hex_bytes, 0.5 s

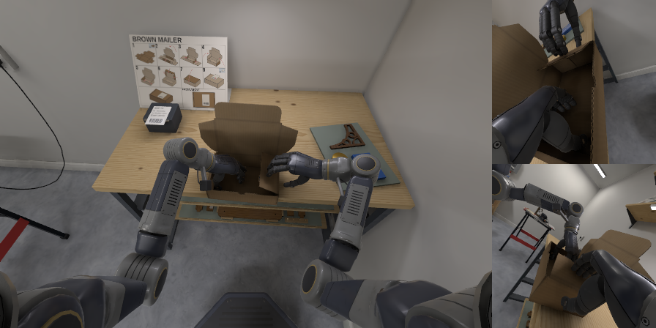R 104 547 369, -54 83 16, -79 -56 24, 54, tips 15 13 124, 21 83 125, 4 81 125, -12 81 122, -28 83 109. L -57 607 391, 0 100 1, -91 0 -41, 61, tips 15 -10 124, 21 -85 125, 4 -86 125, -12 -88 122, -27 -90 109. Base. Head 0 52. Camera 1474, 0 79 62, 100 0 0

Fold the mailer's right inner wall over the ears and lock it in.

74289D92490D9166597418008008008027DE800800800800800800800800800800800800800800800800549800800800800800800800800800800800800800800800800800800800800
